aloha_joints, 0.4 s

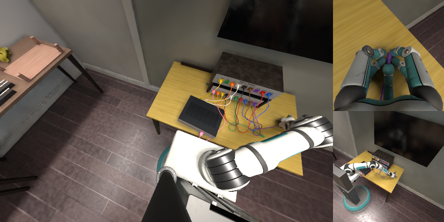R joints 48 76 64 121 10 14, 640 -585 776, 59 -43 -69, -80 -15 -59, 23, tips 0 -22 146, 21 -7 147, 10 12 146, 12 -17 93, -14 -6 146. Torso joints 714. Base. Camera -3 207 1638, 39 16 -91, 37 -93 0
[0.835, 1.318, 1.115, 2.120, 0.174, 0.244, 0.14, 0.000, -0.022, 0.146, 0.021, -0.007, 0.147, 0.010, 0.012, 0.146, 0.012, -0.017, 0.093, -0.014, -0.006, 0.146, 0.714, 0.000, 0.000, 0.000]

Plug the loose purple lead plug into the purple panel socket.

[0.836, 1.324, 1.111, 2.114, 0.173, 0.250, 0.03, 0.000, -0.022, 0.147, 0.021, -0.006, 0.147, -0.002, 0.000, 0.135, 0.012, -0.017, 0.094, 0.000, 0.002, 0.135, 0.713, 0.000, 0.000, 0.000]
